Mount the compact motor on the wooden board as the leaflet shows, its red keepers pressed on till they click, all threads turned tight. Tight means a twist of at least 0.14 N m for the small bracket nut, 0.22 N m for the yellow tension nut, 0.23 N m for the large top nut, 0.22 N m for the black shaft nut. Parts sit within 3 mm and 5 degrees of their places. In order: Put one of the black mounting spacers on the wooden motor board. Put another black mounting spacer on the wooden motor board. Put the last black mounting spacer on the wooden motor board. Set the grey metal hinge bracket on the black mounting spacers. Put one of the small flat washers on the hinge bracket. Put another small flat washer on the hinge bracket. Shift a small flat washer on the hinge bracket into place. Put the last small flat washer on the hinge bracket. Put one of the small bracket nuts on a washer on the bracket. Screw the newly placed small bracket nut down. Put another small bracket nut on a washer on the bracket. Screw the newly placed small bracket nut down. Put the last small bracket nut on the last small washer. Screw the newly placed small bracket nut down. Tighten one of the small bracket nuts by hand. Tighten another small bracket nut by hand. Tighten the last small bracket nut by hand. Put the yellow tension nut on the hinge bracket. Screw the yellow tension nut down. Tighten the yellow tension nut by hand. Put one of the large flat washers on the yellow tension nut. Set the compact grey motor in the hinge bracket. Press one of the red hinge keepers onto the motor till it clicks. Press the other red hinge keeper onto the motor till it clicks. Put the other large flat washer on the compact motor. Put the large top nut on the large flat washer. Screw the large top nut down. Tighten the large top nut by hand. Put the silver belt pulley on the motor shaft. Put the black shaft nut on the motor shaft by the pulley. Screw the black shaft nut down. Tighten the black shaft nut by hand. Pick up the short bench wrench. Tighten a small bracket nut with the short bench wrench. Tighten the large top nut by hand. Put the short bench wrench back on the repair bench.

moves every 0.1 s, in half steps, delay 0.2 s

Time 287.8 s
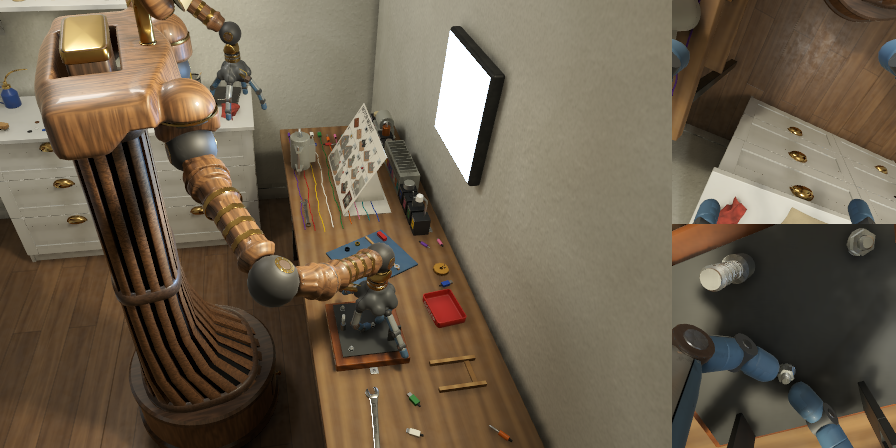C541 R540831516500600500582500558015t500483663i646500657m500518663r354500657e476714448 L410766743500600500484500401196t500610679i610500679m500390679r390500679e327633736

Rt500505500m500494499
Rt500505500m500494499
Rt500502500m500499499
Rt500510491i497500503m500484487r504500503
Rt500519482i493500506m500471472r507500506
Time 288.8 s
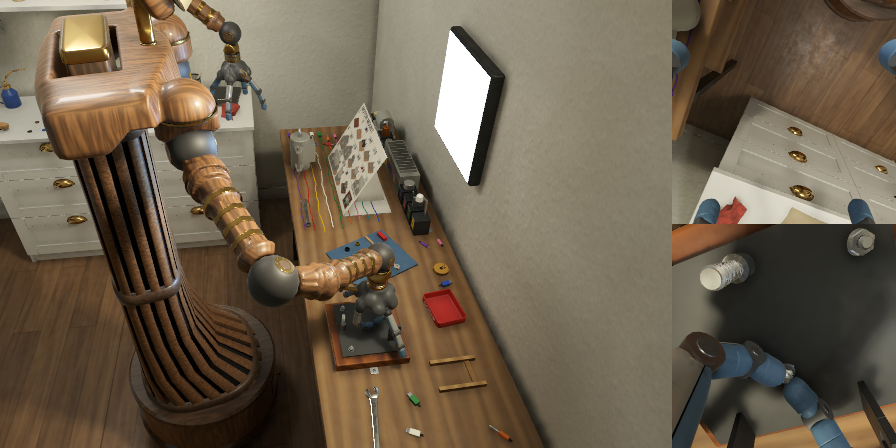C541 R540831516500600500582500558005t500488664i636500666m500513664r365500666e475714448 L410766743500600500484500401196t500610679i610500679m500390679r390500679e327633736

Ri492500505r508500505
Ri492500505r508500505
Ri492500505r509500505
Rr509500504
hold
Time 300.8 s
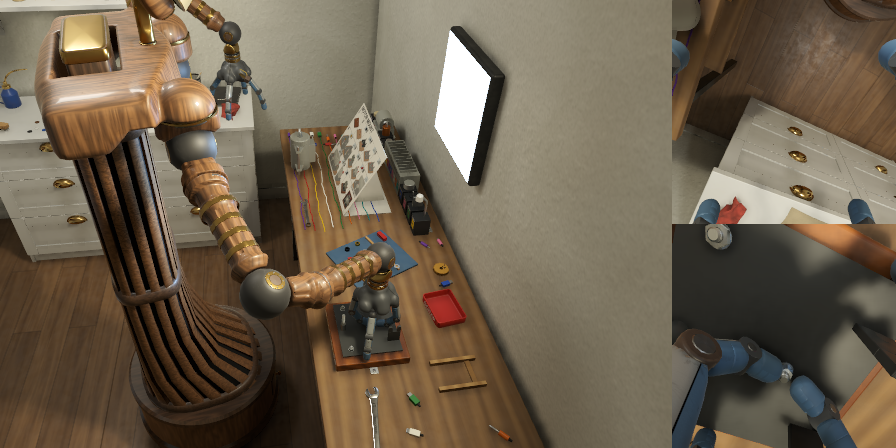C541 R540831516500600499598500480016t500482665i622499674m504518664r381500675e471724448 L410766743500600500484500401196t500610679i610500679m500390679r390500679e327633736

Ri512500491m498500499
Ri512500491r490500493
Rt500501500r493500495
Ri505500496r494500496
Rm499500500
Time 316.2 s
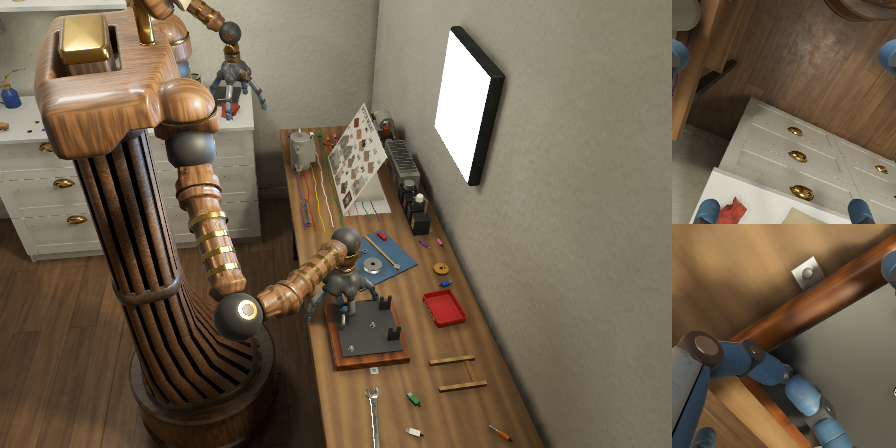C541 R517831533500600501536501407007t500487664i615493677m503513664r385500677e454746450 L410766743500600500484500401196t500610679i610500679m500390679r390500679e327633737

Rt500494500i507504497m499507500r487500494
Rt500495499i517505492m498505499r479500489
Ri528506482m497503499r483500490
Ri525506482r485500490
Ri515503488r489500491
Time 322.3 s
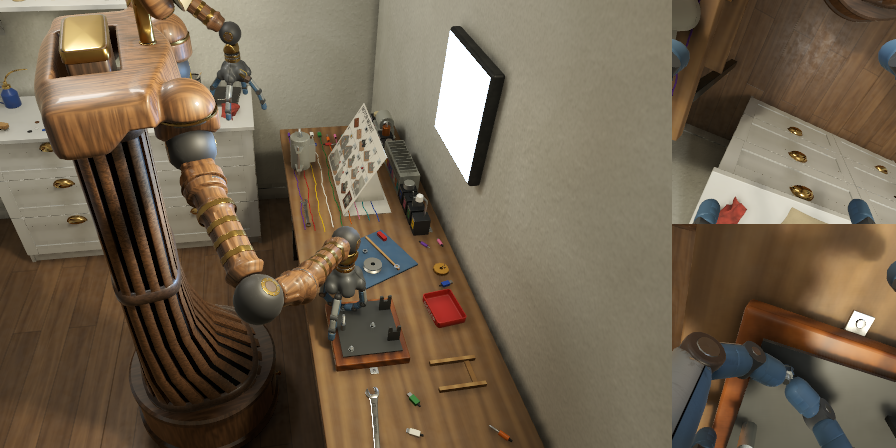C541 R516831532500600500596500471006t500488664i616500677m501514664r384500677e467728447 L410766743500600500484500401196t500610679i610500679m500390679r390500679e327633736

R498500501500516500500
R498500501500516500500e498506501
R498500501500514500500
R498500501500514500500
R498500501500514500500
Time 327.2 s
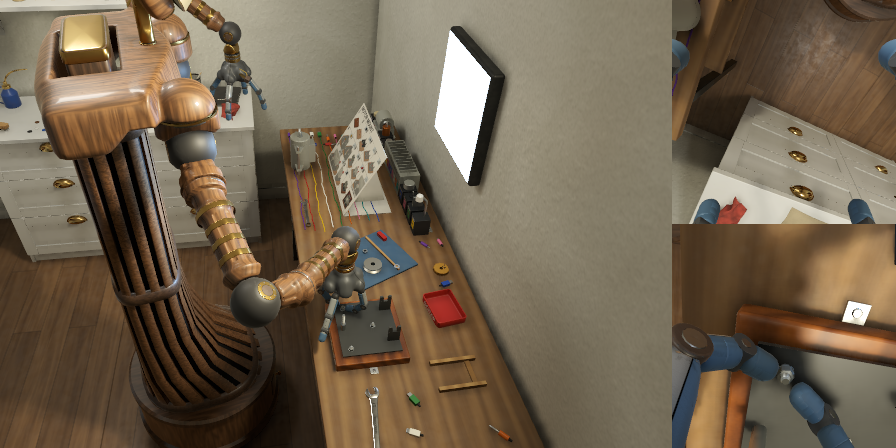C541 R516831532500600500593500464021t500480663i646500658m500520663r355500658e466730447 L410766743500600500484500401196t500610679i610500679m500390679r390500679e327633737

R497500499500486500500e512486500
hold
hold
hold
Rt500505500m500495500
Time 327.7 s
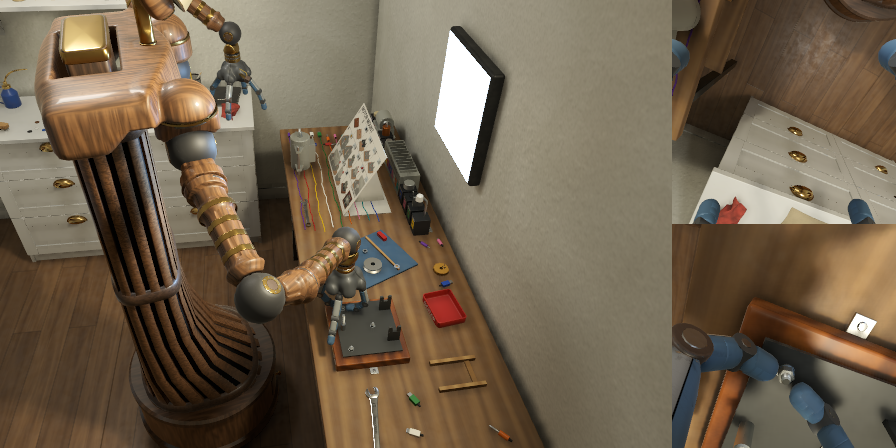C541 R516831532499600500597501476021t500480663i646500658m500520663r355500658e468727447 L410766743500600500484500401196t500610679i610500679m500390679r390500679e327633736

hold
Rt500505500m500495500
Rt500505500m500495500
Rt500505500m500495500
Rt500505500m500495500
Rt500500499m500499499
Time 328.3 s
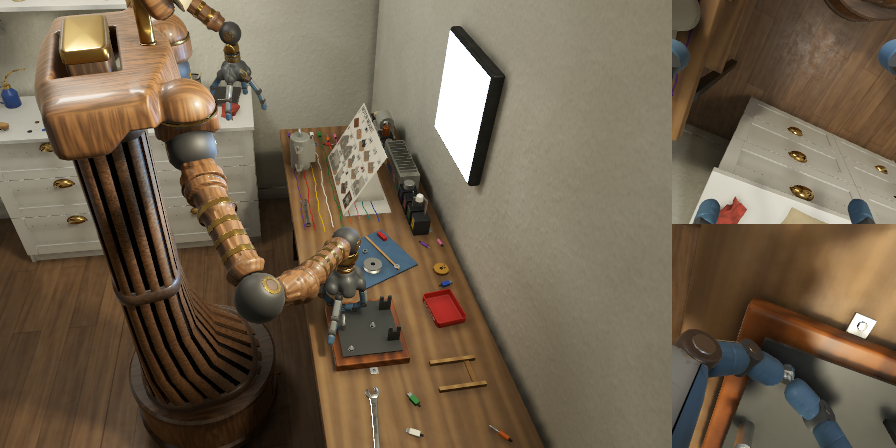C541 R517831532499600500597501476006t500488663i646500658m500514663r355500658e468727447 L410766743500600500484500401196t500610679i610500679m500390679r390500679e327633736

Rt500510491i497500503m500484487r501500501
Rt500519482i492500506m500471472r505500504
Rt500525475m500463460r508500507
Ri492500506r508500507
Rt500525475i492500506m500463459r508500506
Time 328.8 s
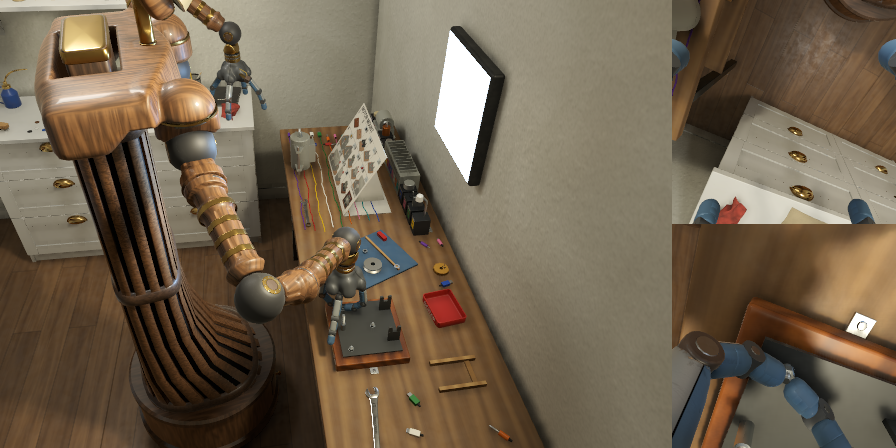C541 R516831532499600500597501476006t500488663i639500663m500514664r359500662e468726447 L410766743500600500484500401196t500610679i610500679m500390679r390500679e327633736

Ri492500505r508500506
R498500501500500500500i492500505
Ri492500505r501500501
Ri492500505r501500500
Ri491500505
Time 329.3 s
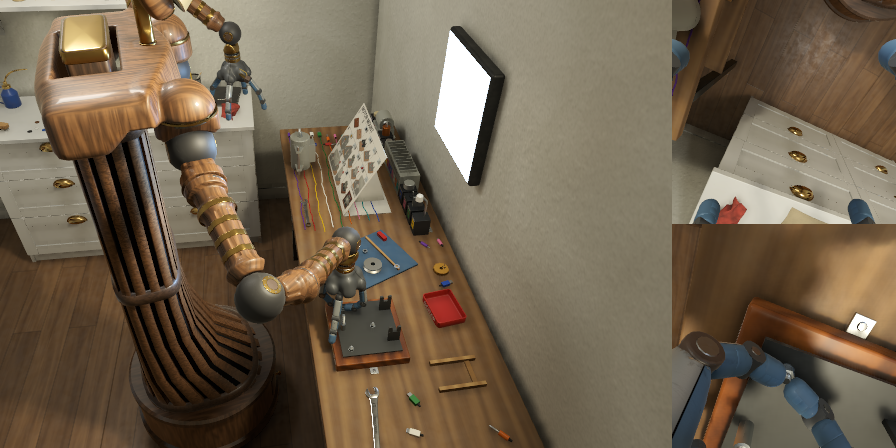C541 R516831532499600500597501476006t500488663i627500671m500514664r370500670e468726447 L410766743500600500484500401196t500610679i610500679m500390679r390500679e327633736

Ri492500504r501500501
Rr506500503
Ri496500502r505500503
hold
R499500498500504500500r503500502
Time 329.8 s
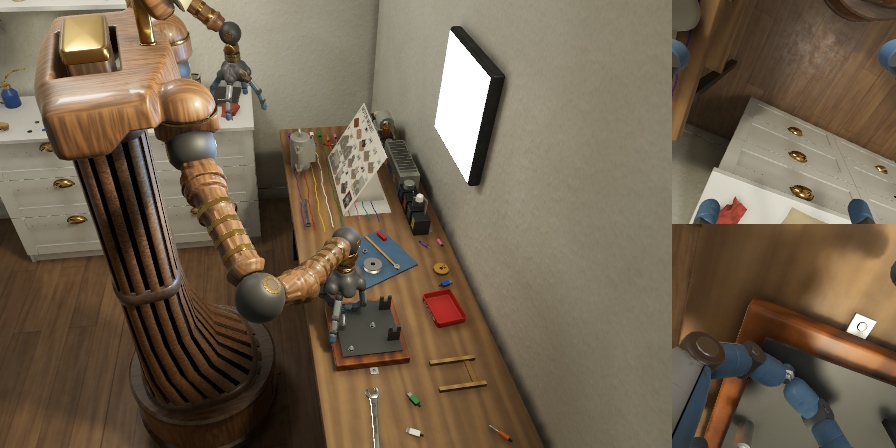C541 R516831532499600500597501476006t500488663i617500677m500514664r376500674e468726447 L410766743500600500484500401196t500610679i610500679m500390679r390500679e327633736

R499500498500510500500
R498500501500512500500
R498500501500514500500r500500499
R500500500500514500500
R500500500500514500500r500500499
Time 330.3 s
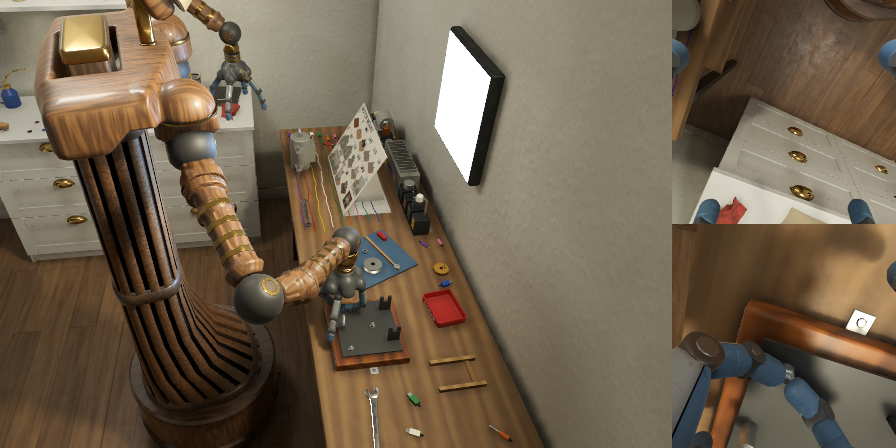C541 R516831532499600500596501470006t500488663i616500677m501514664r379500675e467727447 L410766743500600500484500401196t500610679i610500679m500390679r390500679e327633736

R498500501499516498500r504500502
R500500500501516497500t500526474r506500503
R500500500502514499500
R500500500500514500500
R500500500500516500500
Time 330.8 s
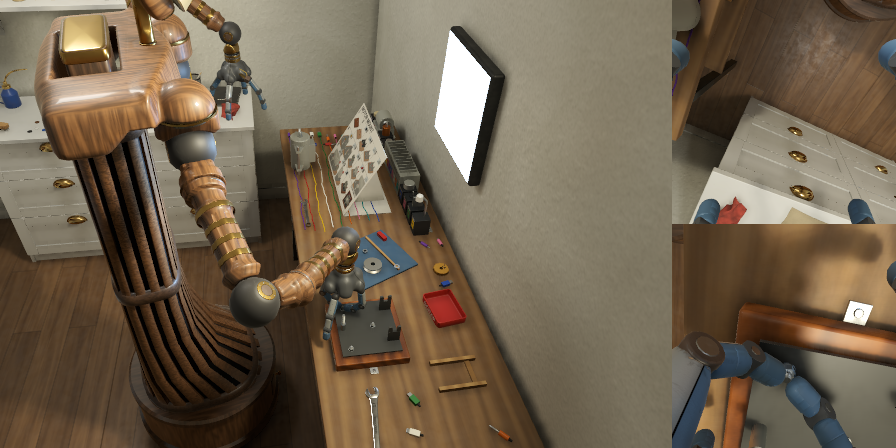C541 R516831532500600500591500459006t500488664i616500677m502514664r383500677e465730447 L410766743500600500484500401196t500610679i610500679m500390679r390500679e327633736

R501500502500516500500m497462458
R501500502500514500500
R501500502500514500500
R501500502500516500500
R501500502501516497500e497506502
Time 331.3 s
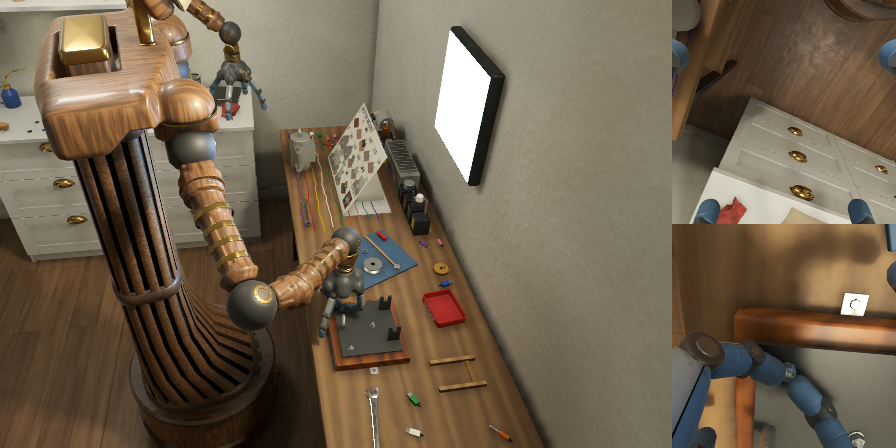C541 R516831532499600500585501447007t500488664i616500677m504514664r384500677e463733447 L410766743500600500484500401196t500610679i610500679m500390679r390500679e327633736

R501500502501514497500m494462457
R501502502500514500500
R503502501500516500500
R503500501500516500500
R503500501500514500500
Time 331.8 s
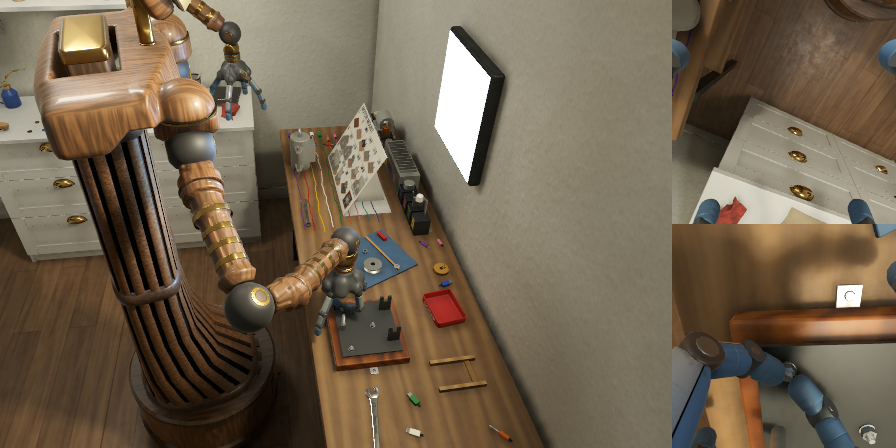C541 R516831532499600500577500436007t500488664i616500677m504514665r384500677e462735447 L410766743500600500484500401196t500610679i610500679m500390679r390500679e327633737

R503502501500514500500
R503502501502516499500
R502500499501516497500
R500500500499514498500t501527472m492462457
R503500501500514500500
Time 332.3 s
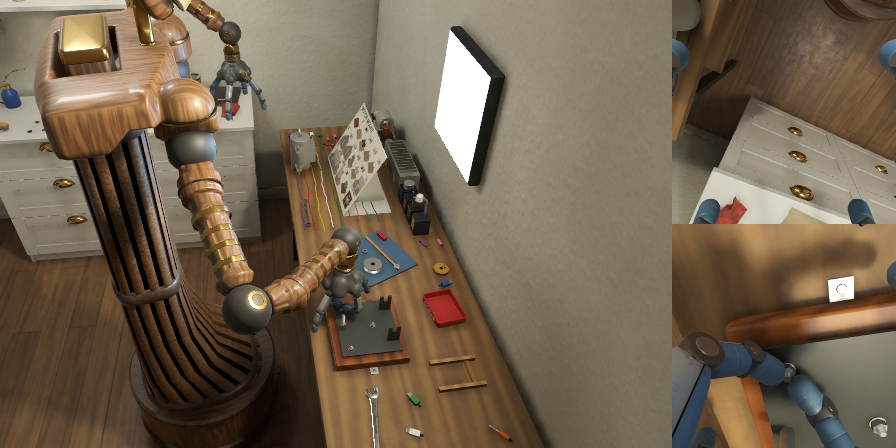C541 R516831532500600500568501427007t500487664i616500677m505514664r384500677e459738448 L410766743500600500484500401196t500610679i610500679m500390679r390500679e327633737

R503500501500514500500t501526472
R502500499500514500500t501527472
R502500499500514500500t501527472m491462457
R502500499499514498500t502527472
R501500497499514498500t502527472
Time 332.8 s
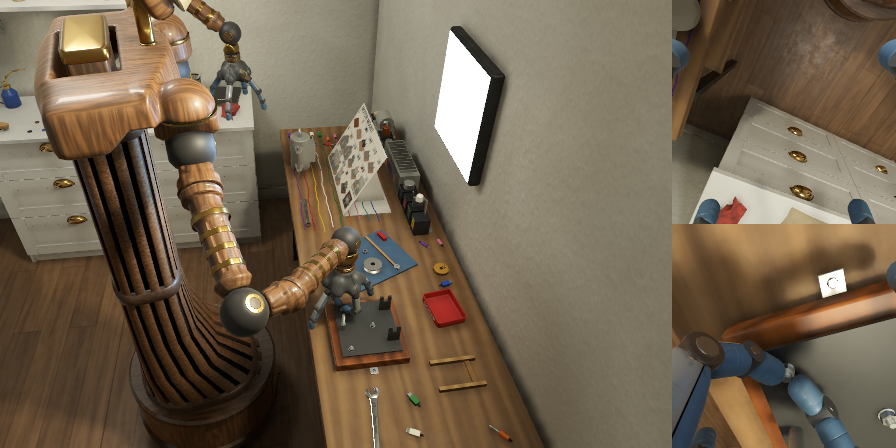C541 R516831532499600500560501420007t500488664i616500677m505514664r384500677e458740448 L410766743500600500484500401196t500610679i610500679m500390679r390500679e327633737

R501500497500516500500t502527472
R501500497500512500500t502527472
Rt502527472m490462457
Rt502527472
Rt502527472
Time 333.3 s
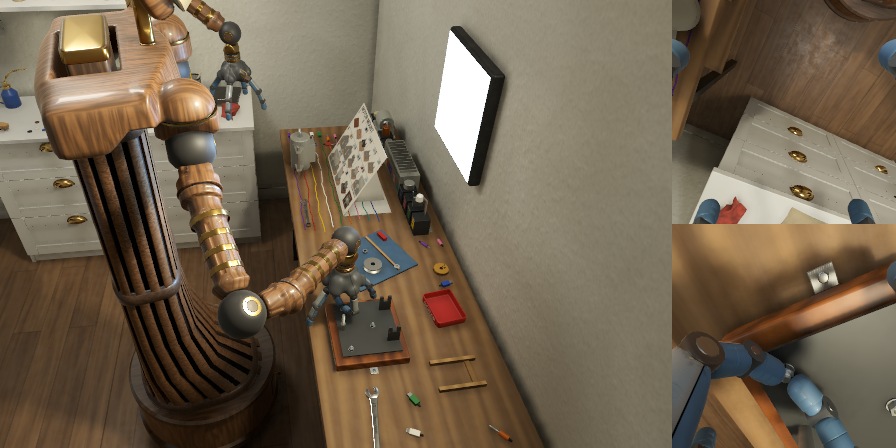C541 R516831532499600500550500414007t500488664i616500677m504514664r384500677e457743449 L410766743500600500484500401196t500610679i610500679m500390679r390500679e327633736

Rt502527472m491462458
Rt501515487m497477481
Rt500500499m501500500
Rt500499500m500501500
Rt500498500m500502500
Rt500498500m500503500
Rt500497500m500504500
R497500499t500493499i513500493m499506499r487500493
Rt500495499i519500490m498505499r481500490
Rt500497499i523500486m498503499r481500488
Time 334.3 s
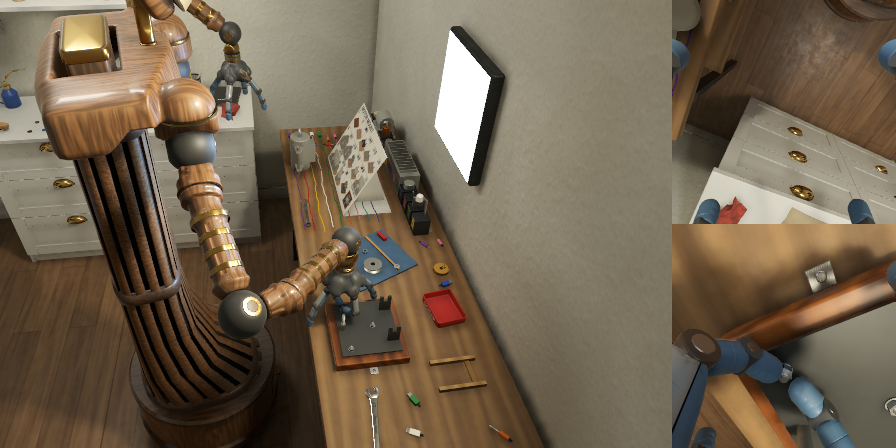C541 R517831532499600500550500414013t500484664i616500677m503517664r384500677e457743449 L410766743500600500484500401196t500610679i610500679m500390679r390500679e327633736

Rm498501500r486500490
Ri510500491r494500495
Ri505500495r493500494
Ri505500496r494500495
hold
Ri505500496r495500496
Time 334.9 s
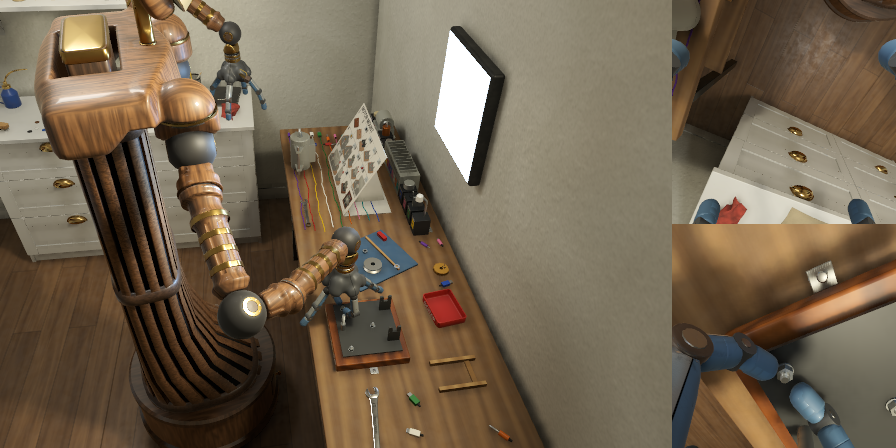C541 R516831532500600500550500414021t500480663i639500663m500521663r364500666e457743449 L410766743500600500484500401196t500610679i610500679m500390679r390500679e327633736

R499494498502498499500i505500496r495500496
R499488498502492499500r495500496e509482495
R497478499500484500500r495500496e516472492
R498468501500474500500r495500495
R500462500500468500500
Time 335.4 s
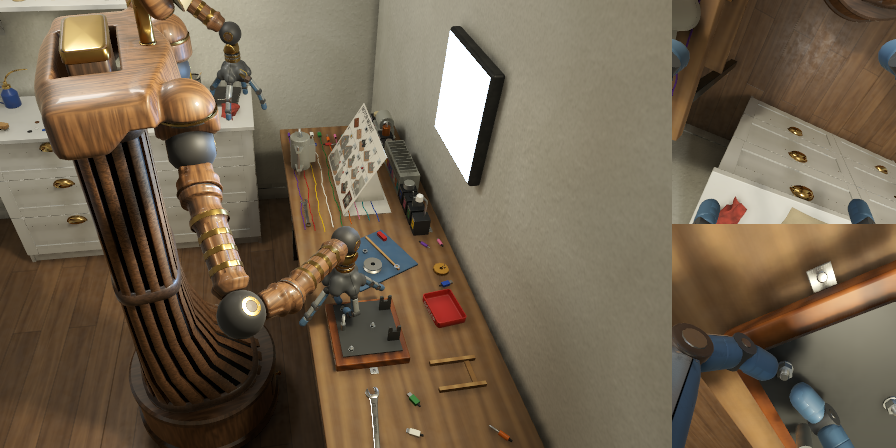C541 R516829532500600500554500416021t500479663i645500659m500521663r359500662e458740448 L410766743500600500484500401196t500610679i610500679m500390679r390500679e327633736

R499456498500464500500r496500496
R500456496500464500500r497500497
R499458491501464502500r497500497
R500464484501464502500
R503474477500462500500r497500497e506452487
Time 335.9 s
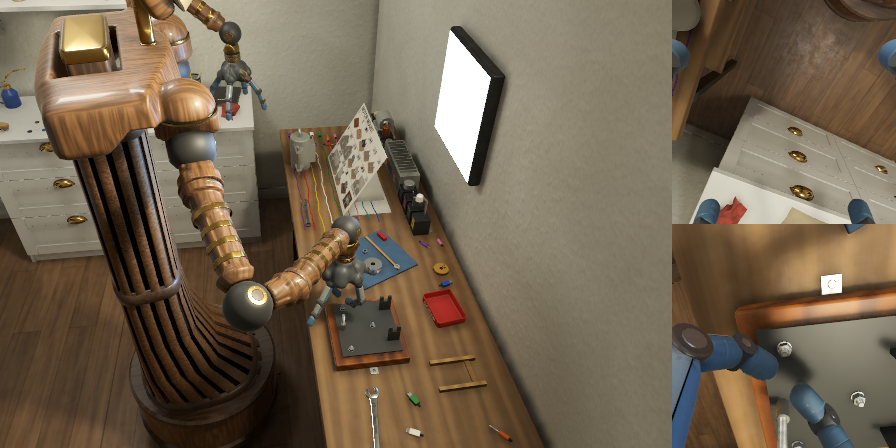C541 R517818532500600500578500437021t500479663i644500659m500521663r359500662e462728445 L410766743500600500484500401196t500610679i610500679m500390679r390500679e327633736

R502484473500462500500r497500497
R503490470500464500500r497500497
R504496465500464500500r497500497
R506500459500464500500r495500496
R505502455500464500500
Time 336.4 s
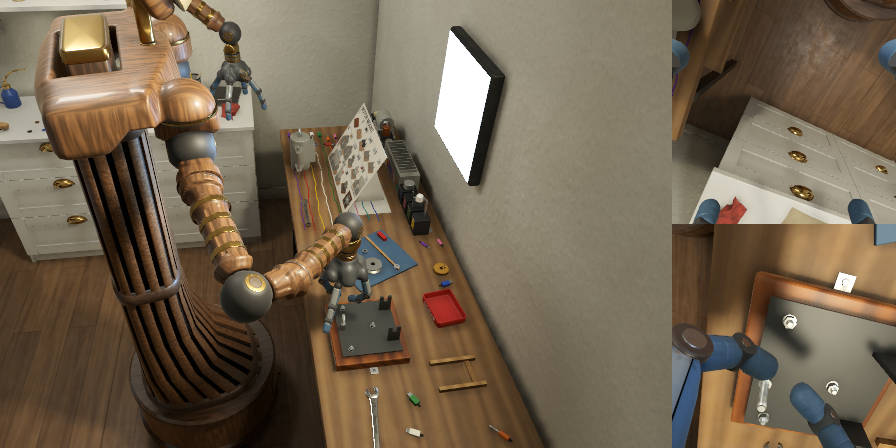C541 R518813525500600500595500469021t500479663i644500659m500521663r362500665e461717441 L410766743500600500484500401196t500610679i610500679m500390679r390500679e327633736

R504502453500462500500r494500495
R505502455500462500500r495500496e488466488
R507504454500464500500r496500496e489468490
R507504454500464500500e487470489
R505502455500464500500e488472491
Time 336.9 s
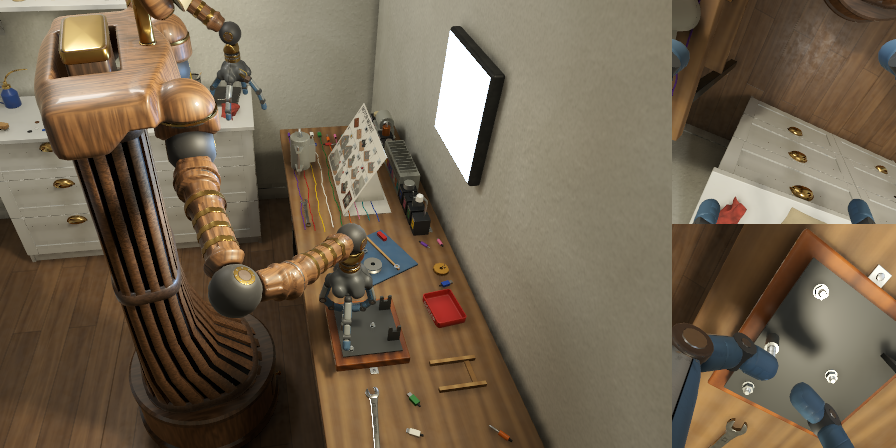C541 R519814514500600500600500501021t500479663i644500659m500521663r357500661e457710438 L410766743500600500484500401196t500610679i610500679m500390679r390500679e327633736

R505502455500464500500e489474493
R505504455500462500500
R505504457500462500500
R504506465500464500500
R502508473499468498500
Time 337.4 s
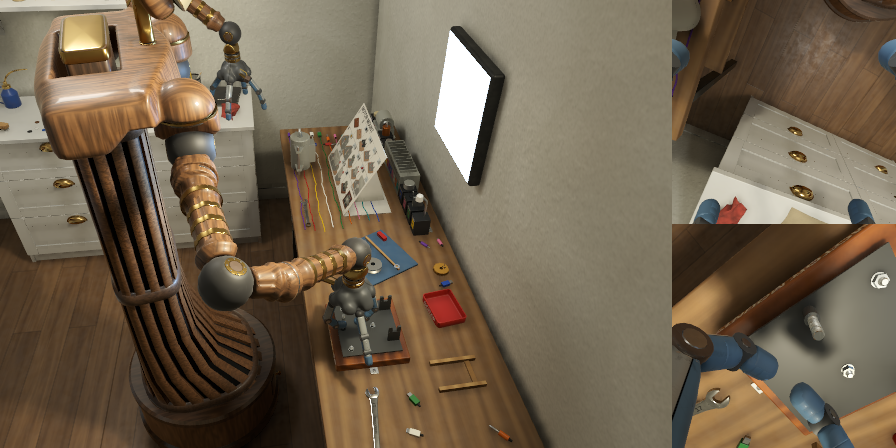C541 R522815502499600500593501536021t500479663i644500659m500521663r354500658e453703435 L410766743500600500484500401196t500610679i610500679m500390679r390500679e327633737

R501514483499474498500
R498518489500478500500
R499520491500480500500
R500524493500478500500
R500532496500474500500e515504505
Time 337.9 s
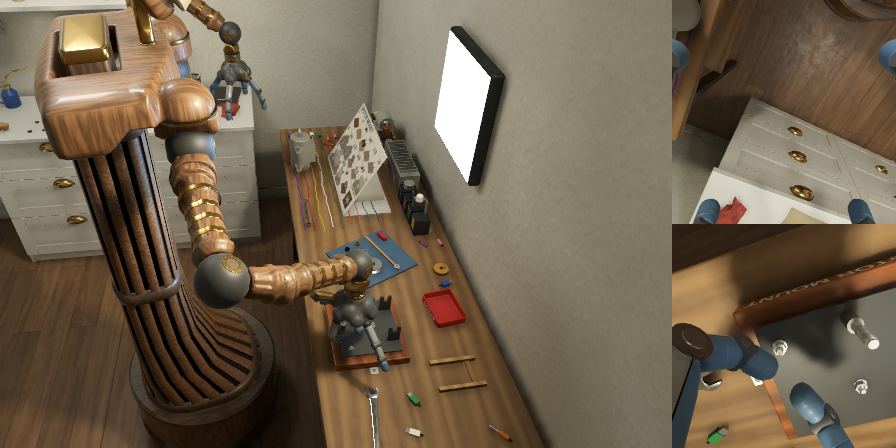C541 R522819495499600500579501561021t500479663i644500659m500521663r354500658e452701435 L410766743500600500484500401196t500610679i610500679m500390679r390500679e327633737

R499532498499474498500
R499526498499480498500
R496524500500488500500
R498524501
R498520501
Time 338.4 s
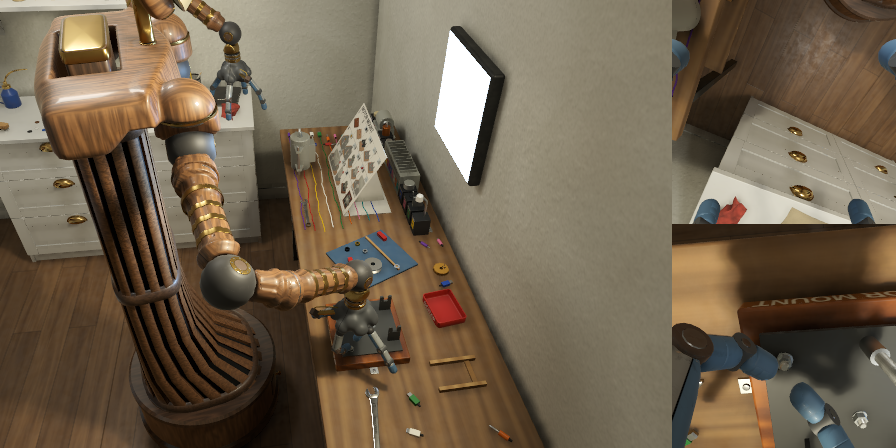C541 R523827494499600500563501578021t500479663i644500659m500521663r354500658e455704436 L410766743500600500484500401196t500610679i610500679m500390679r390500679e327633737

hold
R497500499
hold
hold
hold
R500500500500502500500
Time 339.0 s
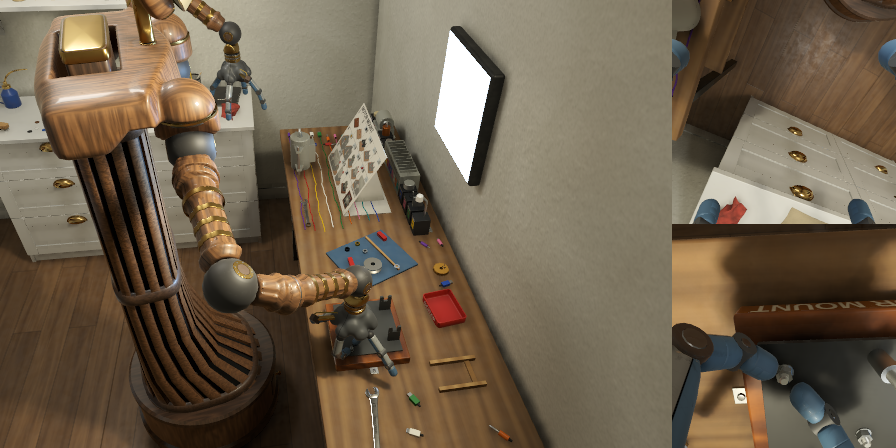C541 R523831494499600500562501578021t500479663i644500659m500521663r354500658e456706436 L410766743500600500484500401196t500610679i610500679m500390679r390500679e327633737

R500500500501504497500t500503500m500497500
R500498500t500505500m500495500
Rt500505500m500495500
R499498498t500506500m500494500
Rt500506500m500494500
Rt500506500m500494500
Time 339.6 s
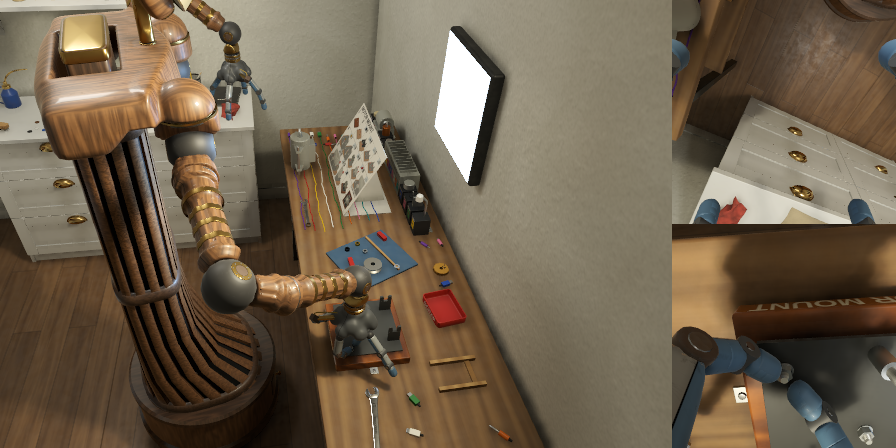C541 R523831494500600500564500577013t500484663i644500659m500517663r354500658e455706436 L410766743500600500484500401196t500610679i610500679m500390679r390500679e327633737

Rt500500499m500494499
Rt500510491i500499500m500484487r503500503
Rt500520481i496500503m500472471r507500506
Rt500527473i493500506m500464458r508500506
Ri491500507r508500506
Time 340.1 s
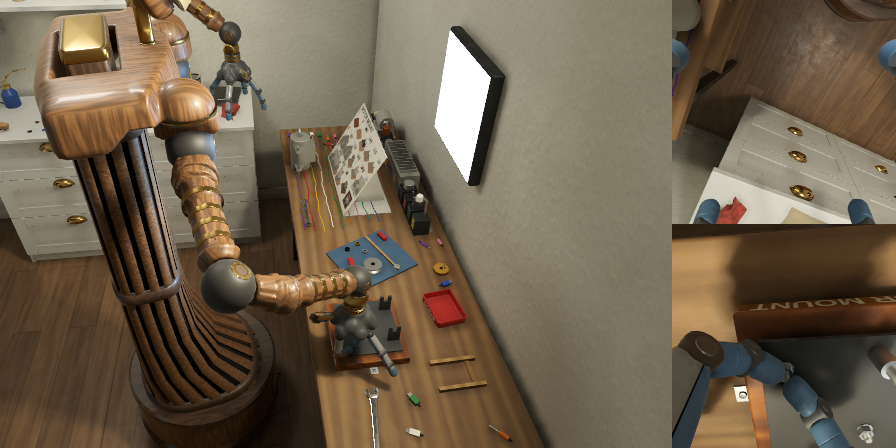C541 R523831494501600500564500577005t500487664i644500659m500512664r355500658e455706436 L410766743500600500484500401196t500610679i610500679m500390679r390500679e327633737

Rt500528473i493500505r508500506
Ri494500504m499463457r508500505
Ri494500504r508500505
Ri494500504r508500505
Ri494500503r508500505
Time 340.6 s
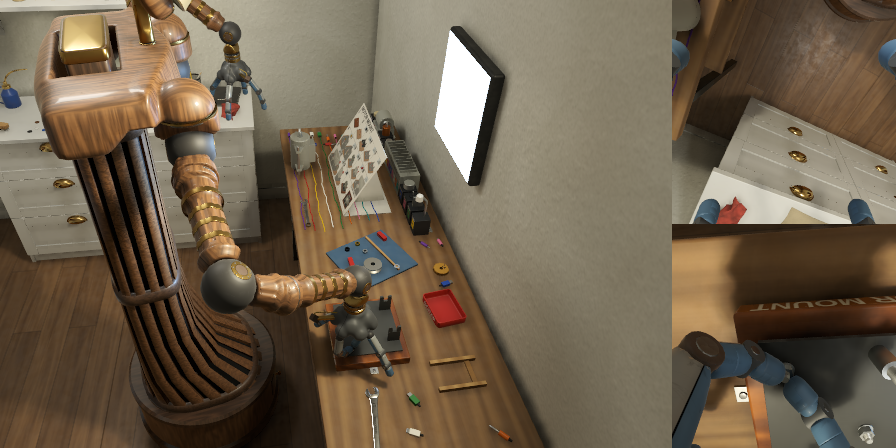C541 R523831494500600500564500577005t500488664i631500669m501513665r369500669e455706436 L410766743500600500484500401196t500610679i610500679m500390679r390500679e327633737

Ri497500502r509500505
Ri497500501r509500504
Ri496500502r507500503
hold
Ri496500502
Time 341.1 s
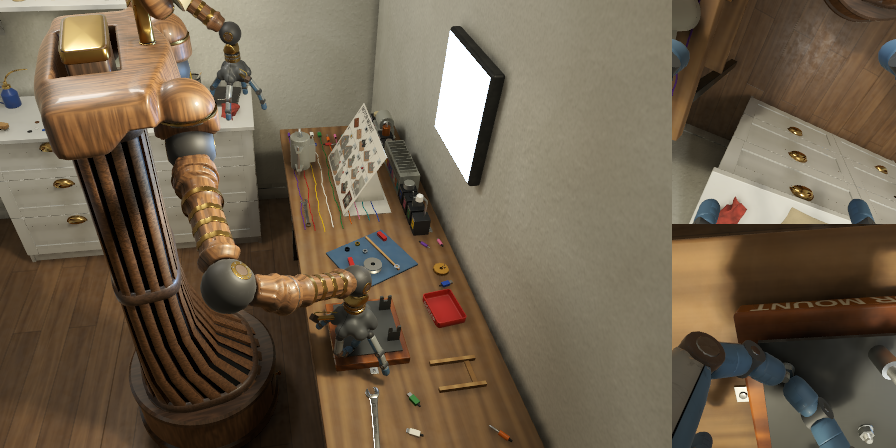C541 R523831494500600500564500577005t500488664i624500674m501513665r382500676e455706436 L410766743500600500484500401196t500610679i610500679m500390679r390500679e327633737

R498502501500502500500
R498502501500506500500
R498502501500510500500i498500501
R498502501500514500500
R498502501500514500500
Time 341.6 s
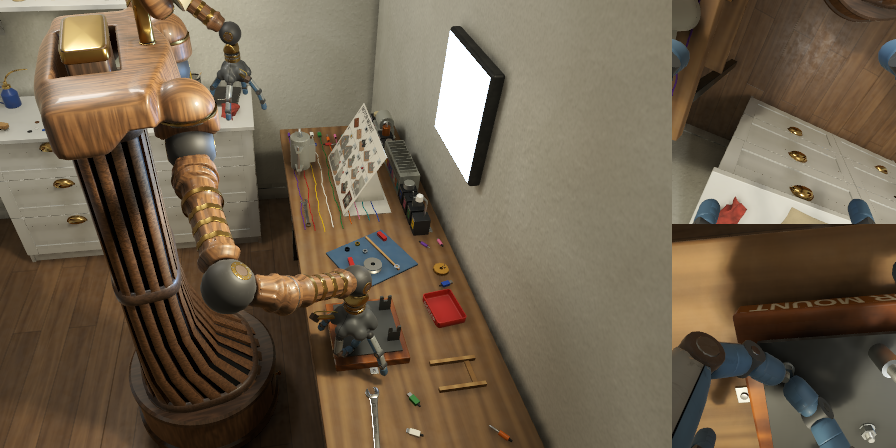C541 R523831494500600500567500574005t500488664i619500676m501513665r384500677e455707436 L410766743500600500484500401196t500610679i610500679m500390679r390500679e327633737

R498502501500514500500
R498502501502514499500
R498502501502514499500
R498502501500514500500
R498502501500516500500
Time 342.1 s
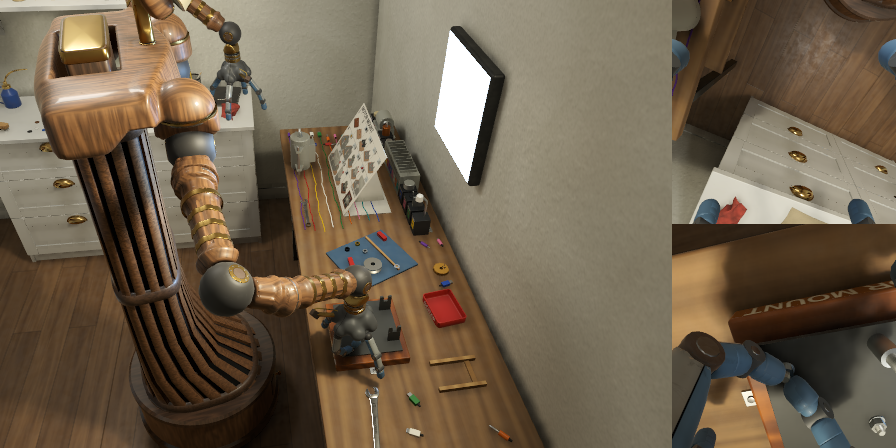C541 R523831494500600500575500566005t500488664i618500676m501513665r384500677e453709436 L410766743500600500484500401196t500610679i610500679m500390679r390500679e327633737

R498502501500516500500
R498502501502516499500
R498502501502516499500
R498502501500514500500
R498502501500514500500e500504500
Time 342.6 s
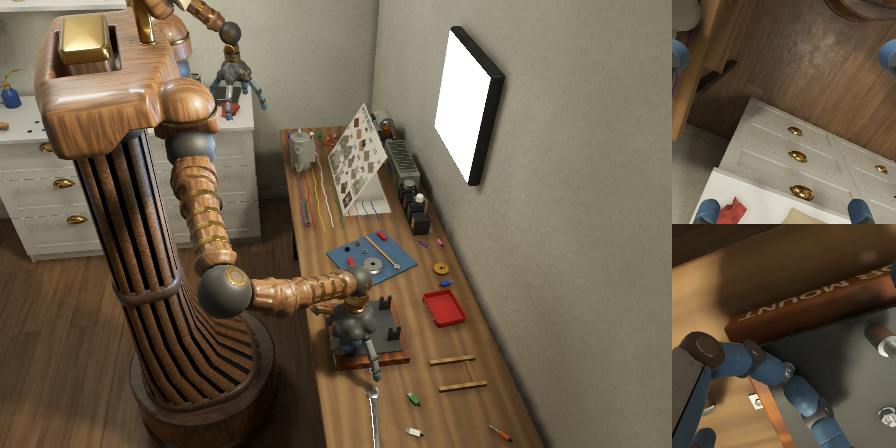C541 R523831494500600500583500556005t500488664i618500676m501513665r384500677e452711436 L410766743500600500484500401196t500610679i610500679m500390679r390500679e327633737

R498502501500516500500
R498502501500516500500
hold
hold
hold
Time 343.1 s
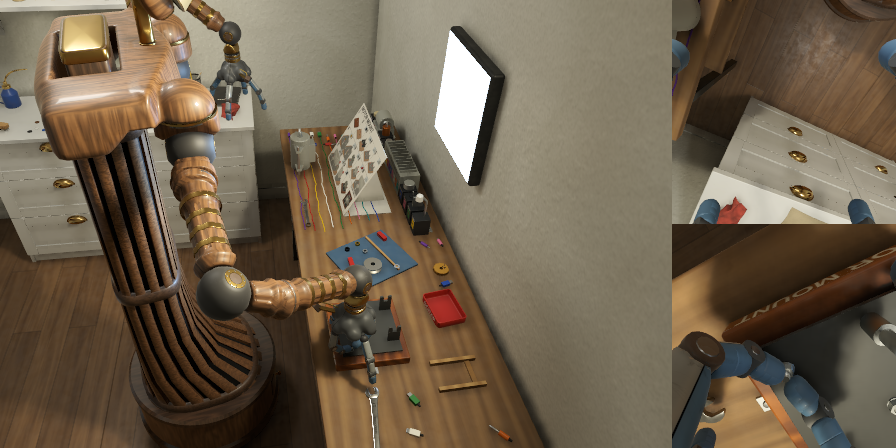C541 R523831493500600499588501547005t500488664i618500676m501513665r384500677e452711436 L410766743500600500484500401196t500610679i610500679m500390679r390500679e327633737

Rt500522480i499500500m498469468
Rt500508494m499488491
Rt500499500i501500500m501500500
Rt500498500i501500500m500502500
R498502501502502499500t500498500m500503500
Rt500497500m500504500
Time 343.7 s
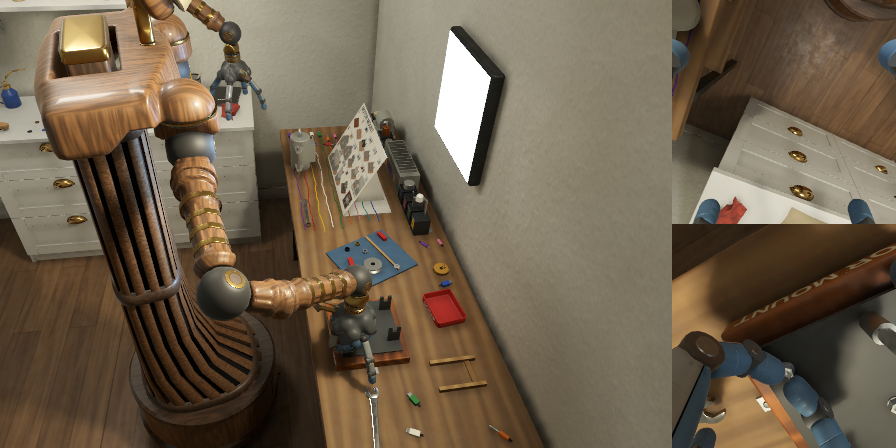C541 R523831494500600499588500547006t500487664i618500676m501512664r384500677e452712436 L410766743500600500484500401196t500610679i610500679m500390679r390500679e327633737

Rt500494500i505500497m500506500r495500498
Rt500493499i513500492m499507499r483500491
Rt500496499i519500488m499505499r480500488
Rt500499499i517500489m499502499r481500488
Ri514500489r487500490
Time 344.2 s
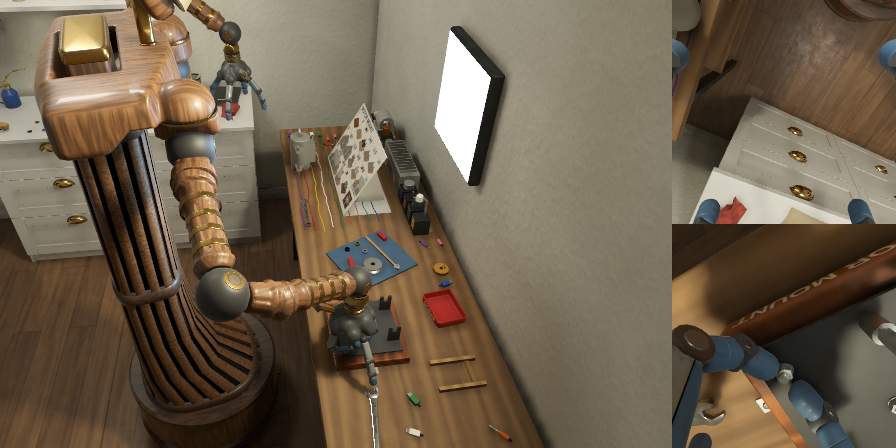C541 R523831494500600500589500546022t500479664i630500669m500520663r370500669e451712436 L410766743500600500484500401196t500610679i610500679m500390679r390500679e327633736

Ri509500493r491500493
hold
Rr497500497
Ri501500499r499500499
hold
R497498499500494500500
R497498499500486500500
